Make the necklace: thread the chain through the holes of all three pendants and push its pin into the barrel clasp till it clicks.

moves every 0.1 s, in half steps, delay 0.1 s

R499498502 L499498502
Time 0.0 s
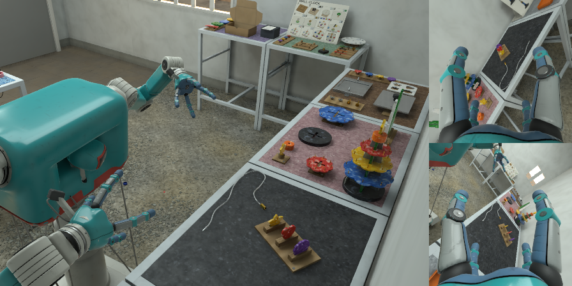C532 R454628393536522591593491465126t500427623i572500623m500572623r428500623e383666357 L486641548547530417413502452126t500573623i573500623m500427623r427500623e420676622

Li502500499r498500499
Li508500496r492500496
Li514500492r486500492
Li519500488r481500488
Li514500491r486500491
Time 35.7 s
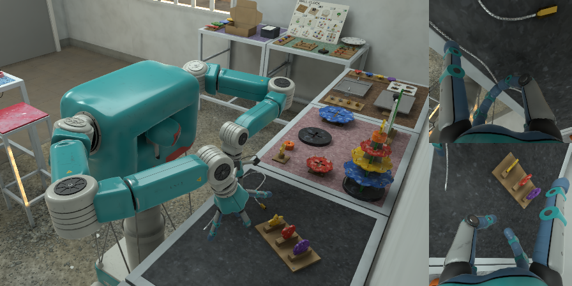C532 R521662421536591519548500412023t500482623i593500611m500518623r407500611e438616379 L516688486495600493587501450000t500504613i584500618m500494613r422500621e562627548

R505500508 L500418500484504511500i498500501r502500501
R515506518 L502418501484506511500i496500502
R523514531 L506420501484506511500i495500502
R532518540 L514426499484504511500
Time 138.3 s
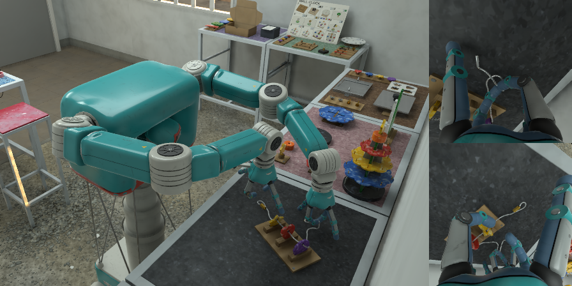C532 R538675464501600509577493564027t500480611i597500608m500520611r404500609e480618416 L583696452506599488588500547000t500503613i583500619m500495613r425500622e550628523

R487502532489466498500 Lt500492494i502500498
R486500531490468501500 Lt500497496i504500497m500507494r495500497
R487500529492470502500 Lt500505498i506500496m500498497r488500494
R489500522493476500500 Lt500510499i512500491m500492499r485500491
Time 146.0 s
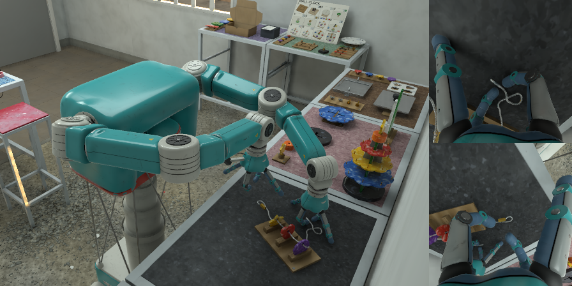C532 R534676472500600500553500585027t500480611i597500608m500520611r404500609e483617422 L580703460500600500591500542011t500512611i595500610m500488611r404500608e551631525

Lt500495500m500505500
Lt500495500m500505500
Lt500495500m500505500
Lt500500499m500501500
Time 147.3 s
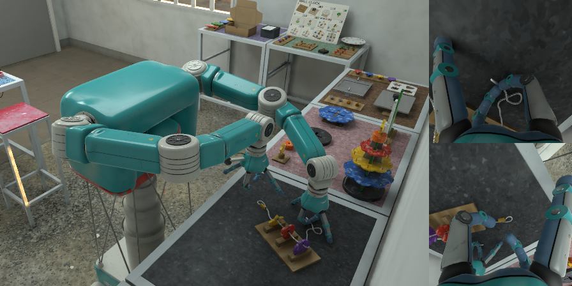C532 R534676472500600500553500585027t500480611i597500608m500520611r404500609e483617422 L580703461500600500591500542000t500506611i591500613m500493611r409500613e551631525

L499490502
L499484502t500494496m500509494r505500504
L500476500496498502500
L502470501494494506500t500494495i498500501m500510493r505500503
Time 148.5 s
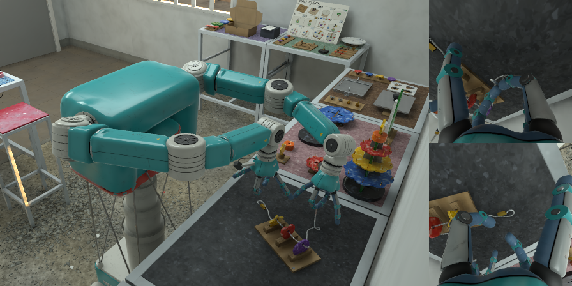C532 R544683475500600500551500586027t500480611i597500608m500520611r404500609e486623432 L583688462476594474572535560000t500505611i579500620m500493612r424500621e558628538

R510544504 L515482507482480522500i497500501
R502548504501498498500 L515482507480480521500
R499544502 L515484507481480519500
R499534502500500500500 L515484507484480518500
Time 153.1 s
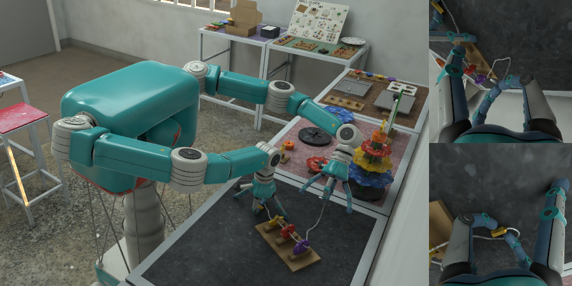C532 R543702475500600500550500586019t500484611i594500610m500516611r407500612e486633434 L589682463463577447543564563000t500505611i576500621m500493612r424500621e561633547

Rr495500496
R500498500t500504500i502500498m500495500r496500496
Rr497500497
Rt500504500m500495500
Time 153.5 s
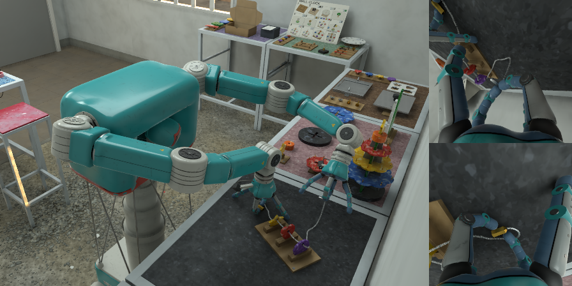C532 R543702475500600500550500586013t500487611i596500608m500513611r406500611e486633434 L589682463463577447543564563000t500505611i576500621m500493612r424500621e561633547

Rt500504500m500495500
Rt500500499m500499499
Rt500501498i498500502m500496497r498500498
Rt500504497i495500504m500493495r501500500
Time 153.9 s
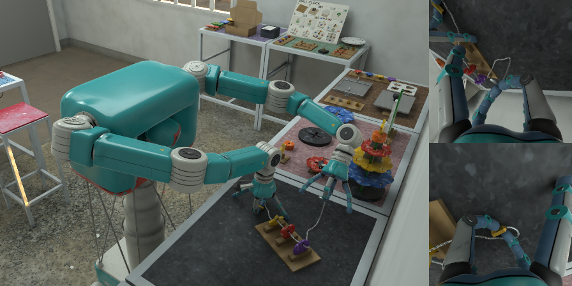C532 R543702475500600500550500586010t500488610i596500608m500511611r407500611e486634434 L589682463464577447543564563000t500505611i576500621m500493612r424500621e561633547

Rt500505497i495500504m500493495r503500503
R499498502i495500504r505500504
R499500502i495500504m500494497r505500504
Rt500504498i495500504r506500504
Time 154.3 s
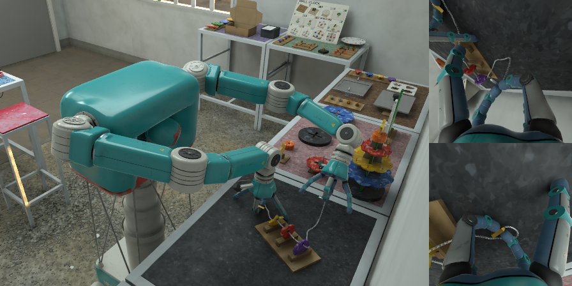C532 R543702475500600500550500586007t500489610i592500612m500510610r409500613e486633434 L589682463464577447543564563000t500505611i576500621m500493612r424500621e561633547

Ri495500504r506500504
Ri495500504m500493496r506500504
hold
hold
R497498501t500508494i494500504m500488491 Lt500490492i502500499m500515488r499500499
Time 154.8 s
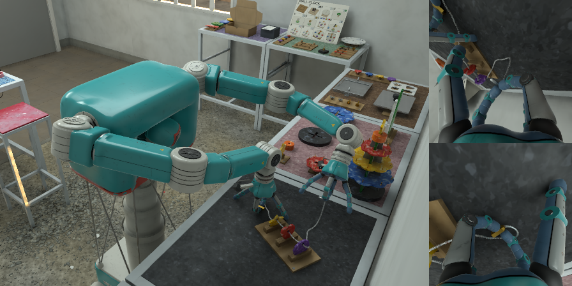C532 R543702475500600500550500586007t500489610i591500613m500509610r410500614e486633434 L589682463464577447543564563000t500505611i576500621m500493612r424500621e561633547

R497492501t500513490m500482485 Lt500486487m500521480
R498482499r506500504 Lt500485487i501500500m500522479r499500500
R500472500504500498500t500513489i494500504m500481484r506500504 Lt500485486i499500501r500500501
R502462501508500495500t500513489i494500503r506500503 Lr501500501
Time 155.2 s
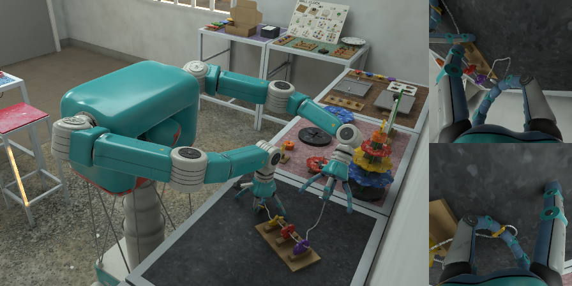C532 R543700475500600500550500586006t500490610i586500616m500509610r415500617e486632433 L589682463463577447543564563000t500505611i578500621m500493612r423500621e561633547

R504454498511502493500i494500503r505500503 Lr502500501
R508446495519502488500
R509442494523502486500i495500503r504500502
R512446491523504486500
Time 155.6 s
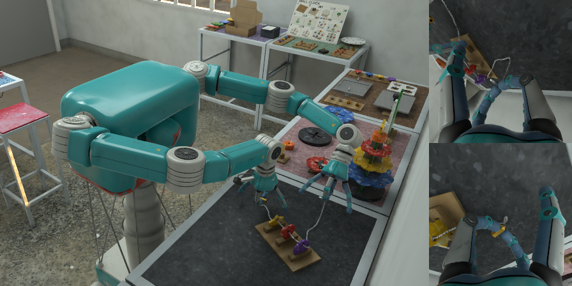C532 R545690474507599511551487585005t500490610i580500620m500509610r420500620e483628424 L589682463463577447543564563000t500505611i576500622m500493612r424500622e561633547

R519454488523504486500
R528468482523502486500
R536478475523502486500r502500500e489510477
R542486470521502485500
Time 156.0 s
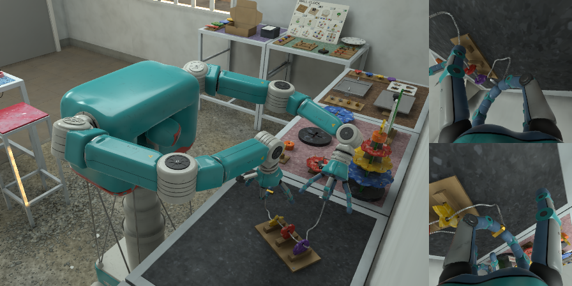C532 R552681471519594530550465579005t500490610i576500622m500509610r424500622e480629417 L589682463464577447543564563000t500505611i576500622m500493612r424500622e561633547

R545490469520502486500
R546492467520502486500 L497496498
R546492467520502486500 L493494496
R547492470520504486500 L489492491
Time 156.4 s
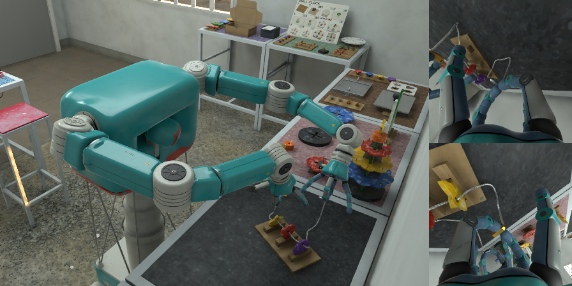C532 R562680464529585543547448572005t500490610i576500622m500509610r425500621e479634416 L588682463463577447543564563000t500505611i576500622m500493612r424500622e561633547

R544492473519504488500 L487490487
R538496484515502491500 L483488485
R533498497511500493500 L482488484
R525498508506500494500 L483488485
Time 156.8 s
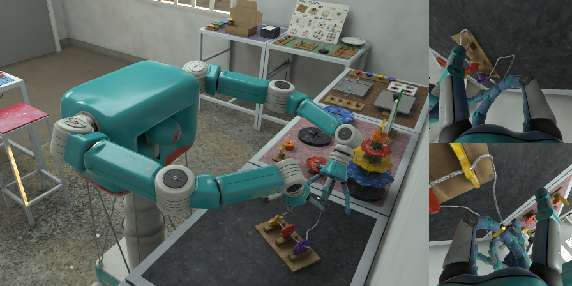C532 R570679460534578552544437565005t500490610i576500622m500509610r425500621e481638421 L586680460463577447543564563000t500505611i576500622m500493612r424500622e561632546

R518500516 L485490486
R511500516 L487492490
R506498513500502500500 L491494495
R503498507
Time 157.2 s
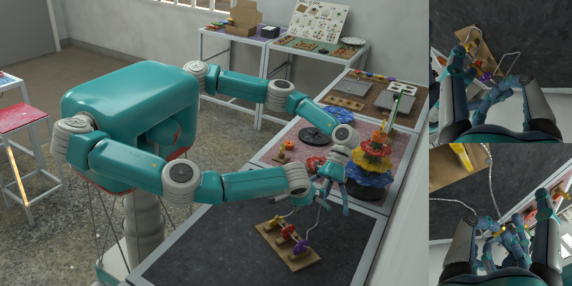C532 R574679463536576554543436563005t500490610i576500622m500509610r425500621e483637426 L583679457464577447543564563000t500505611i576500622m500493612r424500622e561631545

hold
hold
hold
R497496501
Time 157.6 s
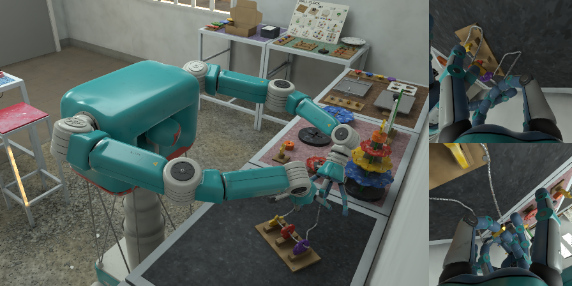C532 R575680464536576553543435563005t500490610i576500622m500509610r425500621e483637427 L583679457463577447543564563000t500505611i576500622m500493612r424500622e561631545

hold
hold
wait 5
L496498500
L494498499
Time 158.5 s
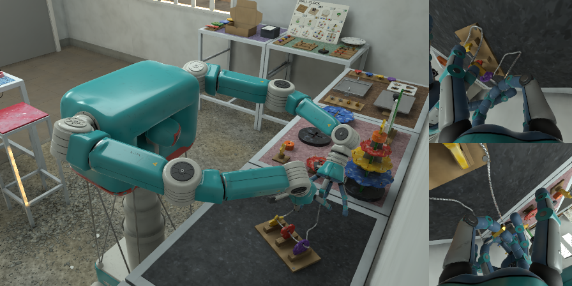C532 R575679464536576553543436563005t500490610i576500622m500509610r425500621e483637426 L583679457463577447543564563000t500505611i576500622m500493612r424500622e561631545

L491500499
L490500501
L491500499
hold
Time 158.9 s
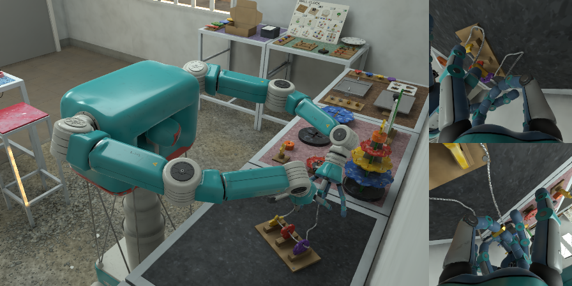C532 R575679464536576553543436563005t500490610i576500622m500509610r425500621e483637426 L581679457464577447543564563000t500505611i576500622m500493612r424500622e561631546

L496498500
hold
hold
hold
